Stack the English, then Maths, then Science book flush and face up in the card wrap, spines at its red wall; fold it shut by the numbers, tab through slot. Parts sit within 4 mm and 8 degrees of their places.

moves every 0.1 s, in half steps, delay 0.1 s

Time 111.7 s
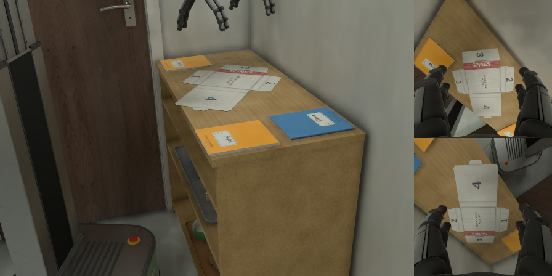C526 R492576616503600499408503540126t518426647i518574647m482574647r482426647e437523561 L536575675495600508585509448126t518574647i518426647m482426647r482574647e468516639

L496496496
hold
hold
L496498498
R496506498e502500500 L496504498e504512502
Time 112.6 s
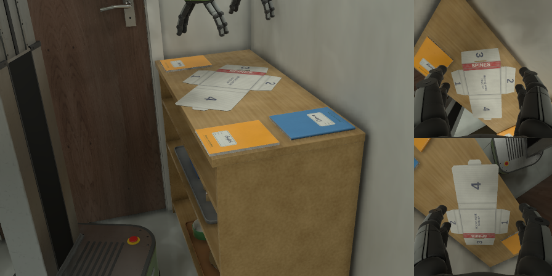C526 R491581616502600498408503540126t518426647i518574647m482574647r482426647e437527560 L536580675495600508585509448126t518574647i518426647m482426647r482574647e468521638

R498552498e502546500 L498552498e502548500
R498550498e502546500 L498548498e504546502
R496546498e502546502 L496544498e504544502
R496542498e502542500 L496542498e502542500
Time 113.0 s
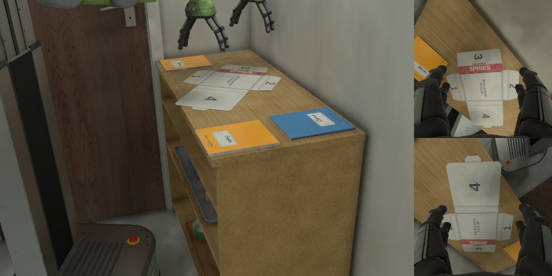C526 R491593616502600498408503540126t518426647i518574647m482574647r482426647e437537560 L536592675495600508585509448126t518574647i518426647m482426647r482574647e468532638

R496540498e502540500 L496540498e502540500
R498540498e504540502 L496538498e504540500
R498538498e504540502 L496536498e504540502
R498540498e504540500 L498538498e504540502
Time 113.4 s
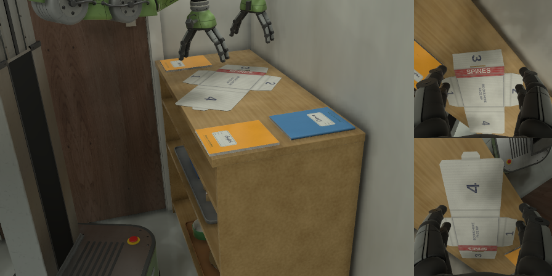C526 R491602616503600499408503540126t518426647i518574647m482574647r482426647e437547560 L536601675495600508585509448126t518574647i518426647m482426647r482574647e468541638

R498542498e502542500 L498540498e504540502
R498542498e502542500 L496542498e502542500
R498540498e502540500 L496540498e502542500
R496532498e502536500 L496532498e504538502
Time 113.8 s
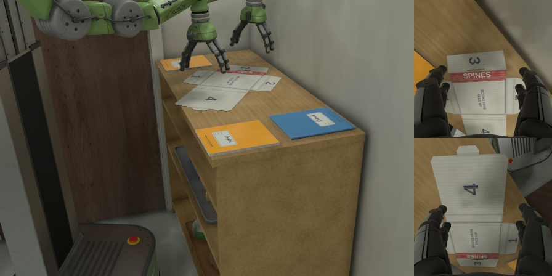C526 R491611616503600499408503540126t518426647i518574647m482574647r482426647e437556560 L536610675495600508585509448126t518574647i518426647m482426647r482574647e468550638

R496520498e502528500 L496520498e504528502
R498508498
R498500498
hold
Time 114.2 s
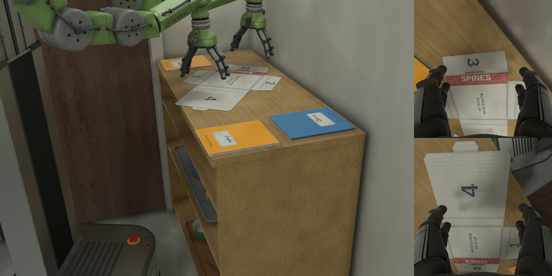C526 R491615616502600499408503540126t518426647i518574647m482574647r482426647e437562560 L536614675495600508585509448126t518574647i518426647m482426647r482574647e468557638

hold
hold
R500516496502502500500 L500516496
R500534494 L502532494502500500500
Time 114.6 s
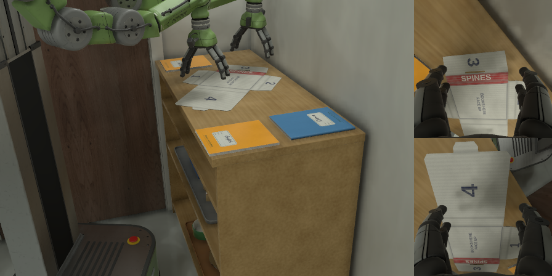C526 R491615616503600499408503540126t518426647i518574647m482574647r482426647e437562560 L536615675495600508585509449126t518574647i518426647m482426647r482574647e468557638

R498538494 L500536494
R498532496 L498532496
R498526498 L496526498
R496522498 L496522498
